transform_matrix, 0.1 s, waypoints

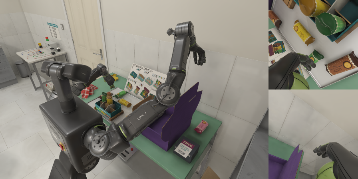R 602 -259 1381, 0 0 -100, 98 -19 0, 96, tips 15 -12 123, 21 106 124, 4 106 125, -13 107 122, -28 104 102. L 572 475 984, 34 62 -71, -22 78 59, 65, tips 15 -7 125, 24 -87 125, 6 -87 125, -10 -41 66, -22 -39 59. Base. Camera -162 -596 1732, 60 60 -54, 70 -72 -2
right matrix: 0.191 0.982 0.002 0.602 0.982 -0.191 0.001 -0.259 0.001 0.002 -1.000 1.381; gripper: 0.096; thumb: 0.015 -0.012 0.123; index: 0.021 0.106 0.124; middle: 0.004 0.106 0.125; ring: -0.013 0.107 0.122; little: -0.028 0.104 0.102
left matrix: -0.916 -0.217 0.337 0.572 0.045 0.780 0.624 0.475 -0.398 0.587 -0.705 0.984; gripper: 0.065; thumb: 0.015 -0.007 0.125; index: 0.024 -0.087 0.125; middle: 0.006 -0.087 0.125; ring: -0.010 -0.041 0.066; little: -0.022 -0.039 0.059
base: 0.000 0.000 0.000

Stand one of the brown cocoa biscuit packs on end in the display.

right matrix: 0.178 0.984 0.002 0.601 0.984 -0.178 0.004 -0.257 0.004 0.001 -1.000 1.381
left matrix: -0.950 0.089 0.300 0.536 0.199 0.911 0.361 0.497 -0.242 0.403 -0.883 0.924; middle: 0.006 -0.088 0.125; ring: -0.010 -0.040 0.066; little: -0.021 -0.040 0.058
